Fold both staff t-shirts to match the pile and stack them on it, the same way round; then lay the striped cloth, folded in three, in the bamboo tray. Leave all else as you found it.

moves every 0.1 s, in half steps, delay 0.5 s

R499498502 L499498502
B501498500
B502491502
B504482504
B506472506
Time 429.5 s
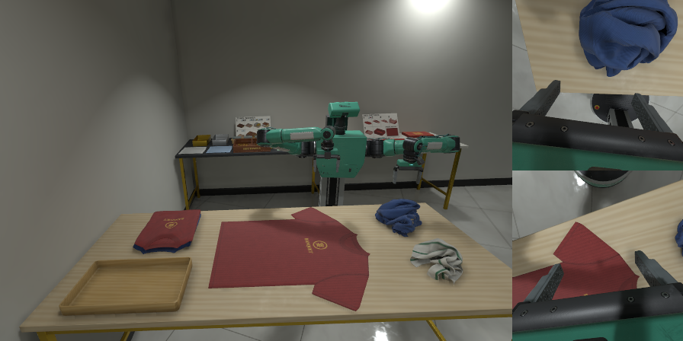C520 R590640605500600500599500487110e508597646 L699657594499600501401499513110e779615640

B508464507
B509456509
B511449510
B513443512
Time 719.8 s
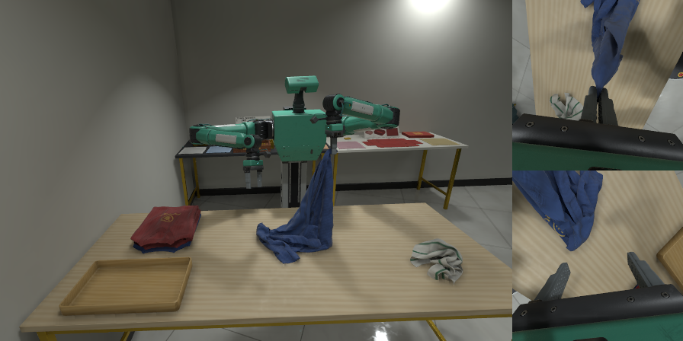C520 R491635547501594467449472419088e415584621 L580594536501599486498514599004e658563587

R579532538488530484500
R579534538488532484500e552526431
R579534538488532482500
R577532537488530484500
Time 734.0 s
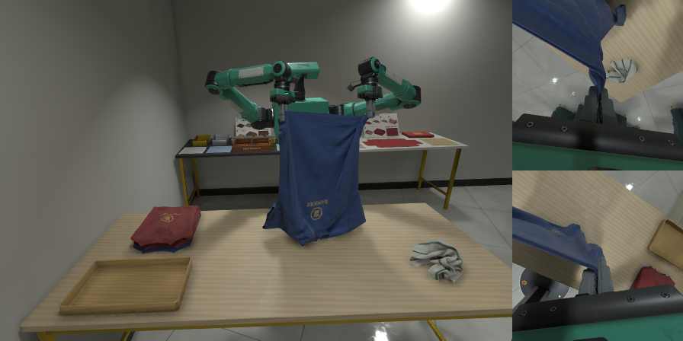C520 R525557544501594466425478438003e446515612 L622557547501594466586517549004e693540611

R499456504e503460495 L499458504e497460495
R499454504e503458497 L499454504e497458495
R499454504e503458497 L499454502e497456497
R499456504e503460495 L499454502e497458497
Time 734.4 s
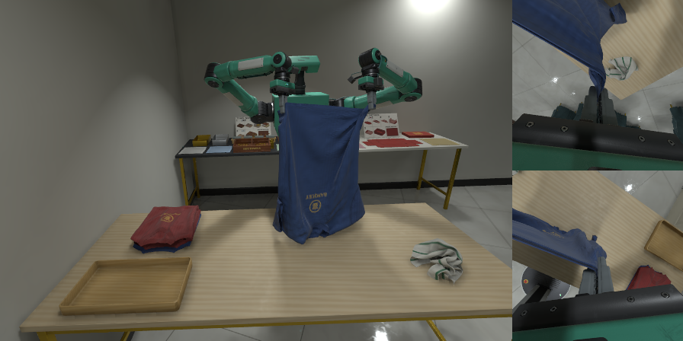C520 R525548544501594466425478438003e446506612 L622548546501594466586517549004e693531611

R499458504e503460495 L501458504e497460495
R499456502e503458495 L501456504e497458495
R499454502e503458495 L499454504e497456497
R499456504e503460495 L499456504e497458497
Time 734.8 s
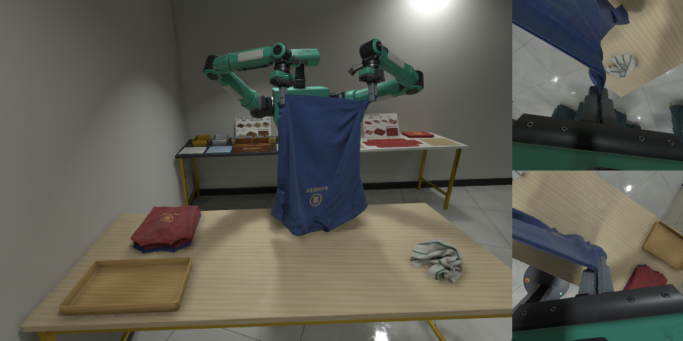C520 R525538544501594466425478438003e446497612 L622538547501594466586517549004e693523611

R499462504e502462494 L499462504e497460495
R499470504e502466494 L499472504e499468496
R497482503e502480494 L499482502e499480496
hold
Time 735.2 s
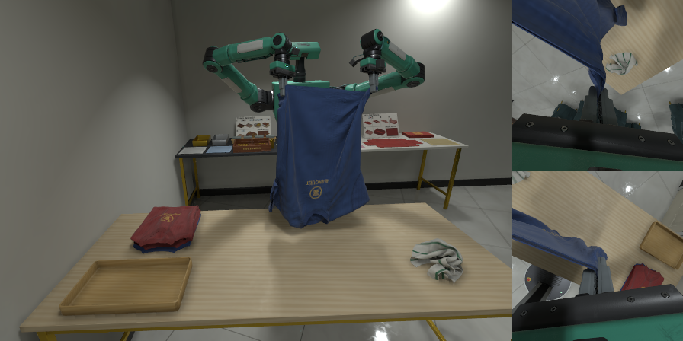C520 R525530544501594466425478438003e446488612 L622530547501594466586517549004e693514611

hold
hold
hold
hold
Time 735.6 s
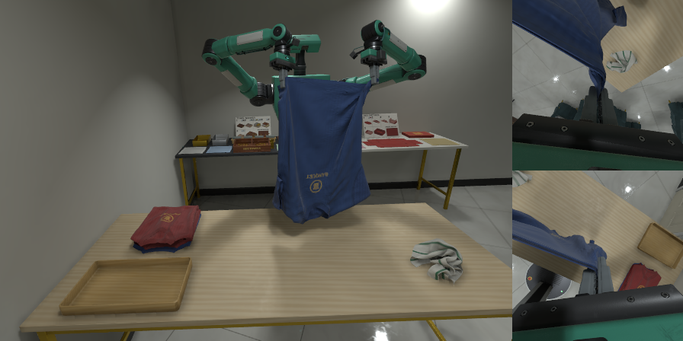C520 R526521544501594466425478438003e446479612 L622521547501594466586517549004e693505611

hold
hold
hold
hold
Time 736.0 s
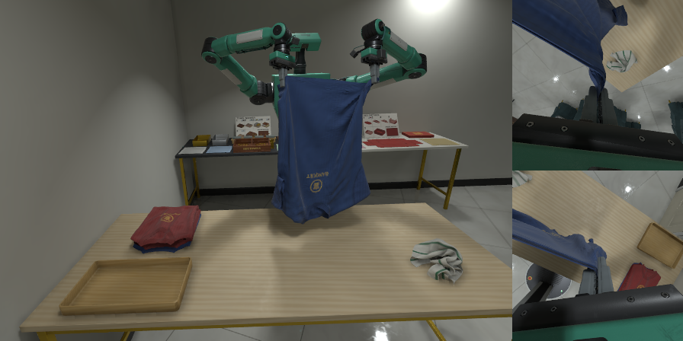C520 R525521544501594466425478438003e446479612 L622521546501594466586517549004e694504611

hold
hold
hold
hold
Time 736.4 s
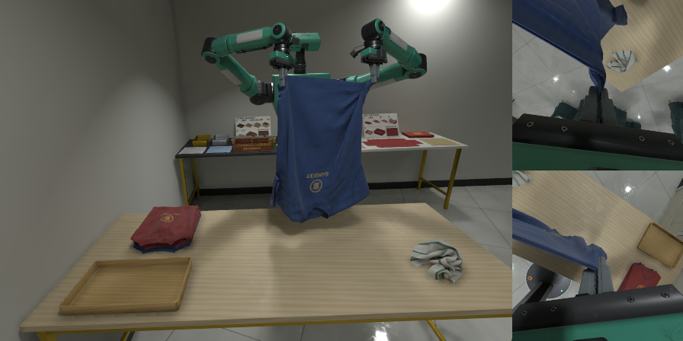C520 R525521544501594466425478438003e446479612 L622521547501594466586517549004e694504611

hold
hold
hold
hold
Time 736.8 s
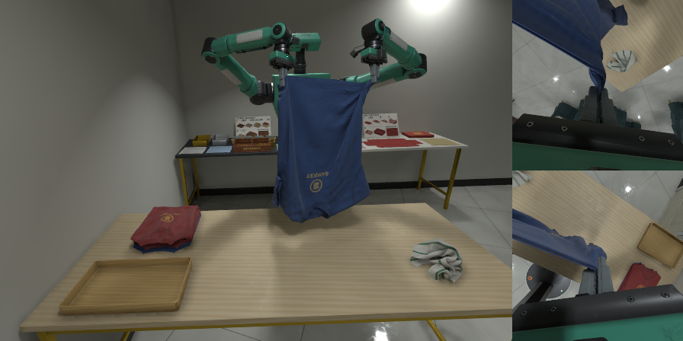C520 R525521544501594466425478438003e446479612 L622521546501594466586517549004e694504611

hold
hold
hold
hold
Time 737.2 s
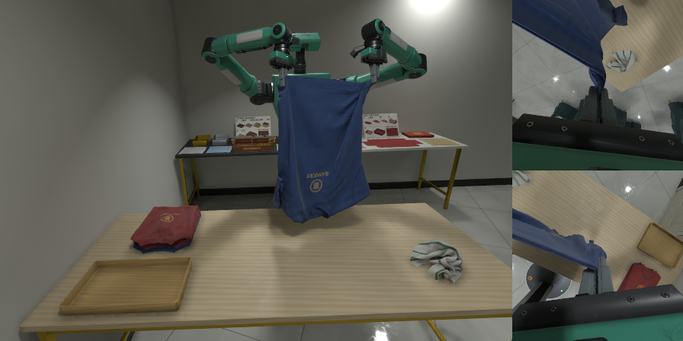C520 R525521544501594466425478438003e446479612 L622521546501594466586517549004e694504611

hold
hold
hold
hold
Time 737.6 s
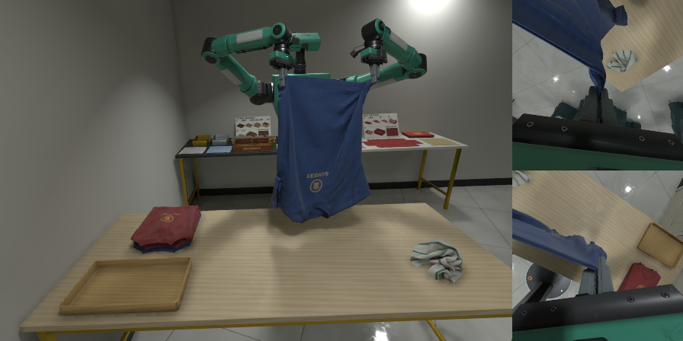C520 R525521544501594466425478438003e446479612 L622521546501594466586517549004e694504611

hold
hold
hold
hold
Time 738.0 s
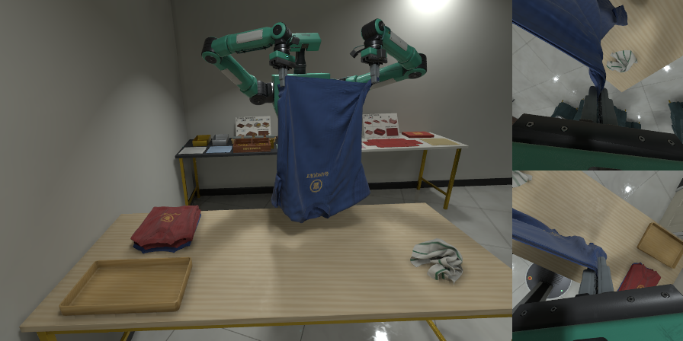C520 R525521544501594466425478438003e446479612 L622521546501594466586517549004e694504611

hold
hold
hold
R516504486499486504500 L509502521501494502500
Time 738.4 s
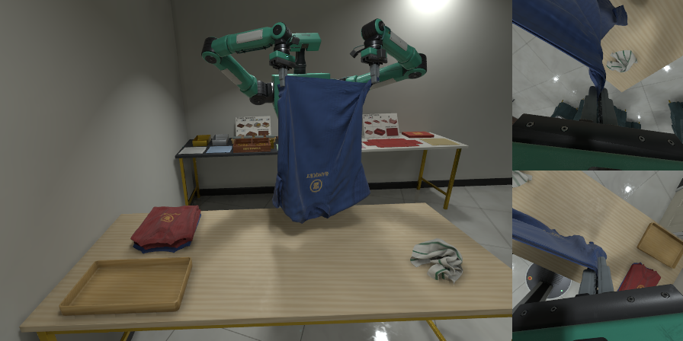C520 R525521544501594466425478438003e446479612 L622521546501594466586517549004e694504611

R531508469496472507500 L516508540503486503500
R542512460495466511500 L522512547505484505500
R544510460493466511500 L524512548505484505500
R541510461493466511500 L522510547505484505500
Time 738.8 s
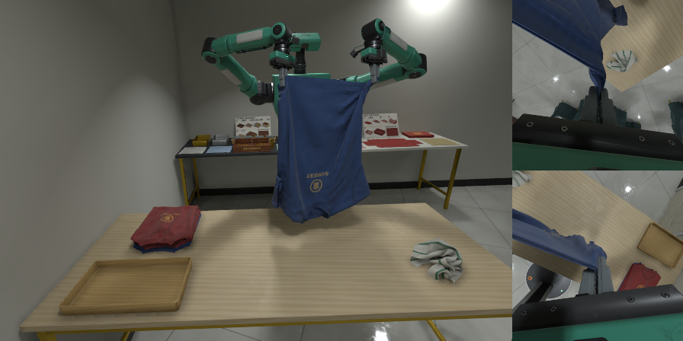C520 R525521544501594466425478438003e446479612 L622521546501594466586517549004e694504611

R537510462495466509500 L516510550505484505500
R533510461495468509500 L507510550504482507500
R533512461494468509500 L501512552505482505500
R533510461493466511500 L497512551505482505500e512500518
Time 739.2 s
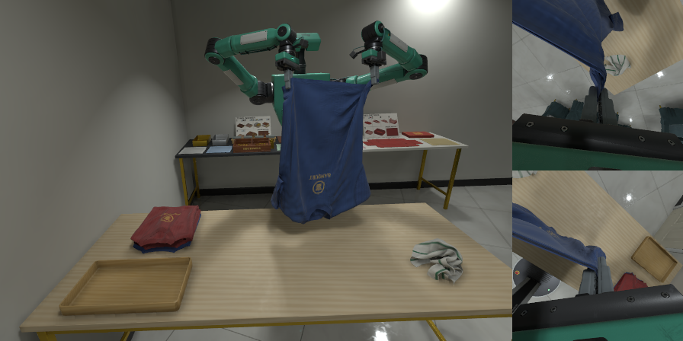C520 R532523537502593464439473426003e451480607 L625523553501595468580518557004e697506614

R535512462493466511500e540512474 L495512550505480505500
R538510465493466511500 L493510550505480505500
R540510467493468511500 L489510549505482505500
R540512465493468511500 L486512546505482505500
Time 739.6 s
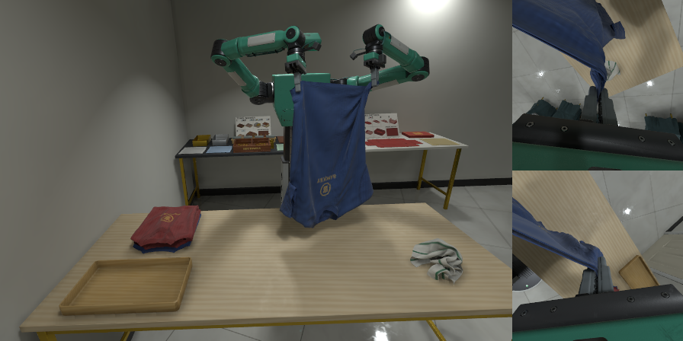C520 R540526528504592462460467415003e458482600 L628525563501596471572520567004e702508619

R540510465493468511500 L482512545505480505500
R544510468493466511500 L478510542505480505500
R545506471493466512500 L476508541505480505500
R544502475493468512500 L473504540505482503500
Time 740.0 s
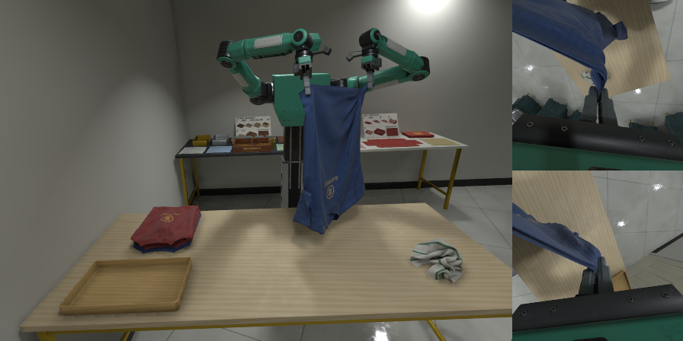C520 R548528520506591460484461409003e466484595 L627528573501596474561520576004e705508623

R547498478493468511500 L471500538505482503500
R547496478493468511500 L470498535505480503500
R549498478491468512500 L468498533505480505500
R549496480491468512500 L465498530505480505500e483480487
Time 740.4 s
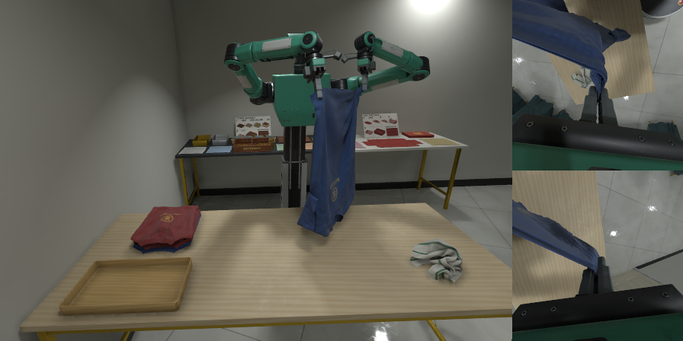C520 R556531514508590458506457410003e475487590 L624530580501597476551520584004e705508624

R552498485491468512500 L464498527505480503500e481478485
R551498487493468512500 L462498527503480503500e476478481
R553498489493468512500 L462498525503482503500e476482481
R554496492491468510500 L461498521505482503500
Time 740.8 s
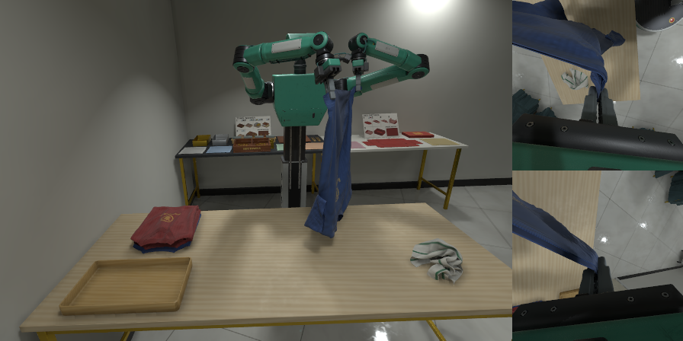C520 R568531507511589456533455417003e485490586 L618531588501598480536518592004e703505622

R553498494491468512500 L460498518505480503500
R553498496491468512500 L459498514505480503500
R554498498491470512500 L457498513503480503500
R556496501489470511500 L458498511503480503500
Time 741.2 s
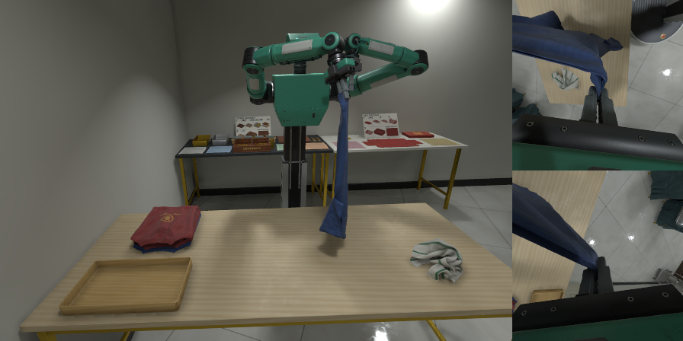C520 R579532503513588454556455430003e495492584 L611531593501599483522516596004e699500619

R551496501491470512500 L460498510503482503500
R532496503494480507500 L473498507503488503500
hold
R497498503
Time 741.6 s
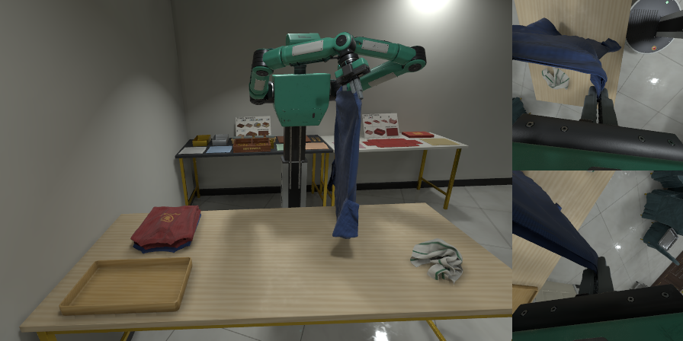C520 R591532501517586452573457448003e506495583 L604531596501599488508512599004e693496615

hold
hold
hold
R495496503 L497498503
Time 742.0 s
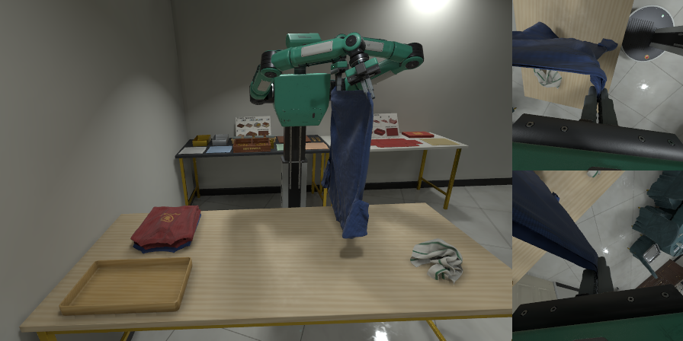C520 R600531501519585451584460463003e515496584 L598531597500599490498510599004e687493611

L495498503
hold
hold
hold
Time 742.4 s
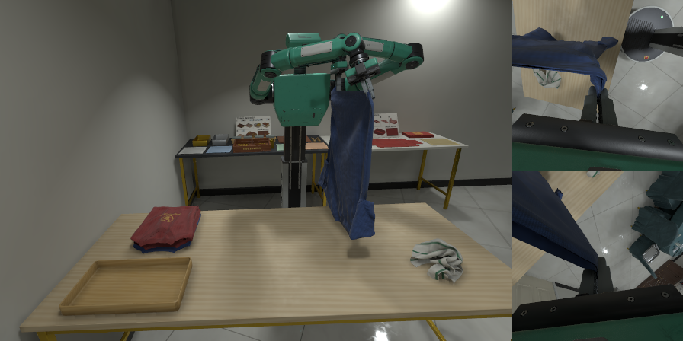C520 R600531501520585451584459463003e515497583 L597531597500599490497510599004e687493611

hold
hold
hold
B502503500
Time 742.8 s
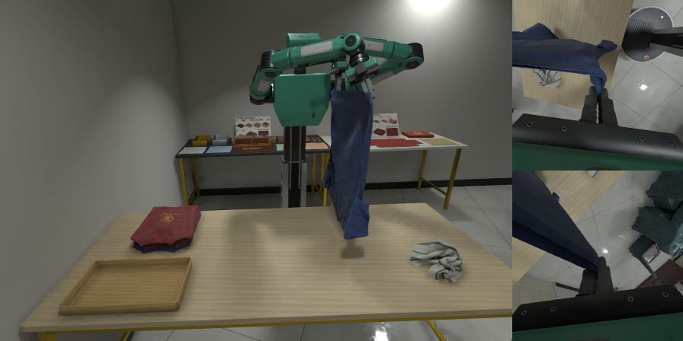C520 R600531501520585451584459463003e515496583 L597531597500599490497510599004e687493611

B509512500
B519525501
R507502498499500502500 L507500498500500500500 B528537501
R517508492 B533543502
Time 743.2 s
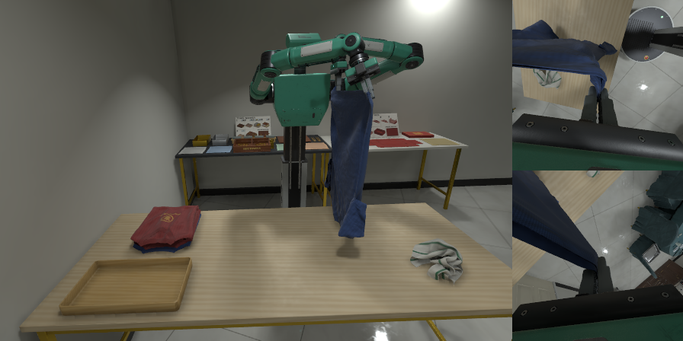C520 R600531501520585451584459463003e515496583 L597531597500599490497510599004e687493611

B533544502
B530539502
B523530501
B513517500
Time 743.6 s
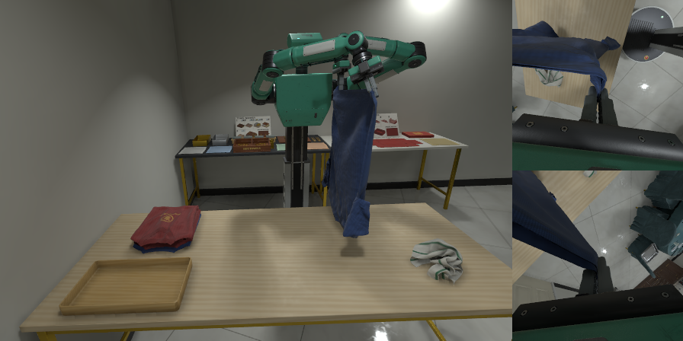C520 R605530497520584450583458464003e520497580 L602531593501599489497511599004e692493608

hold
hold
hold
hold
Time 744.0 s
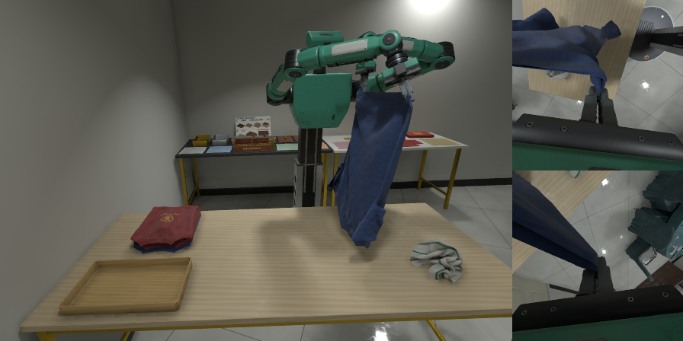C520 R626533483519585451584461463003e538497567 L622532579500600490496510599004e710493595

hold
hold
hold
hold
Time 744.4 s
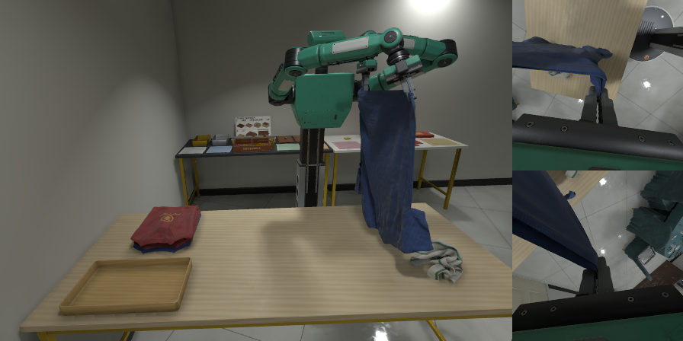C520 R626530482520585450584459464003e540496564 L623531579501599489497511599004e713491592

hold
hold
hold
hold
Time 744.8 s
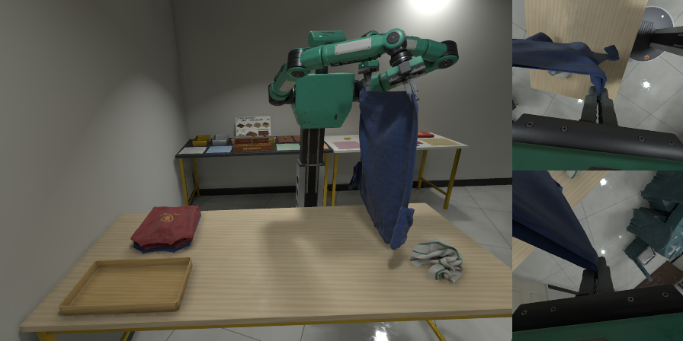C520 R629532481519585451584460464003e543497564 L625531577500599490497510599004e714493592

hold
hold
hold
hold
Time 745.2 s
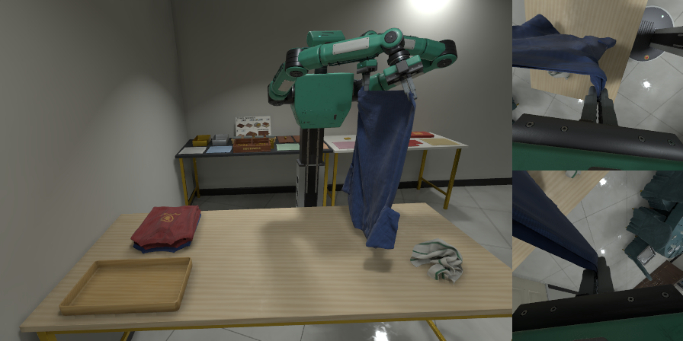C520 R627531482520585451584459464003e542496564 L624531578501599489497511599004e714492592

hold
hold
hold
hold
